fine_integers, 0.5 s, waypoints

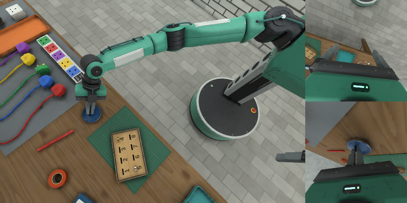R 750 -699 32, 59 14 -80, -67 64 -38, 6. L 577 -31 273, 0 0 -100, 0 100 0, 110. Camera 786 -412 660, -34 -13 -93, -55 83 9
75049,-69921,3180,-11067,22483,-1855,567,57708,-3131,27316,8,-31395,-27,11000

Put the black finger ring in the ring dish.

75079,-69973,3303,-11075,22505,-1837,3359,57714,-3161,27309,7,-31403,-13,11000
